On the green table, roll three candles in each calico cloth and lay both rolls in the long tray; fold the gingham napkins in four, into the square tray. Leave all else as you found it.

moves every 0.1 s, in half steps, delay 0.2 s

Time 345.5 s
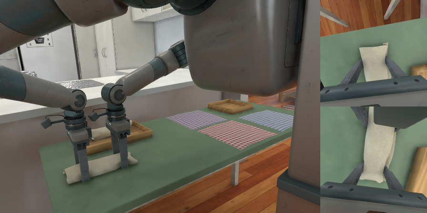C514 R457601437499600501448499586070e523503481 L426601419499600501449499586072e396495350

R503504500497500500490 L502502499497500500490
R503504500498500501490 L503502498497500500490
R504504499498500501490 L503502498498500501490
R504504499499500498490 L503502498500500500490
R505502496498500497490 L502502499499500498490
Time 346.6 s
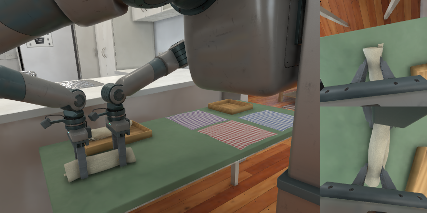C514 R457601437500600501449499586040e523503481 L426600419499600501449499586040e396495350

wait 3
R505500496 L502498499
R505494496 L503494498
R505490496 L504490499
R505488496 L503486500
R505484496497498500500 L503482500
R505484496 L503482500500498500500
hold
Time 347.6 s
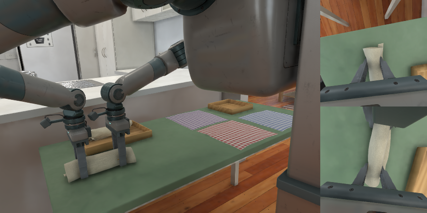C514 R457599437500600500449500586040e523502482 L427600419500600500449500586040e396494349

hold
L501494502500500500500
hold
R503498498 L501496502
hold
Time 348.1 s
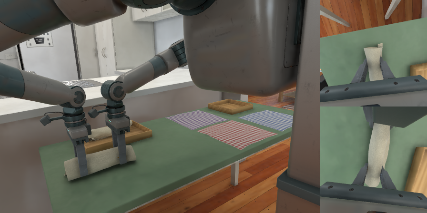C514 R457598437500600499449501586040e524502482 L427598419500600499449501586040e396493350

hold
R502494499 L502494503
R501490502 L501488504
R501482504 L500480510
R500476507502498499500 L500474513
R501472512e498476507 L500470517503498500500
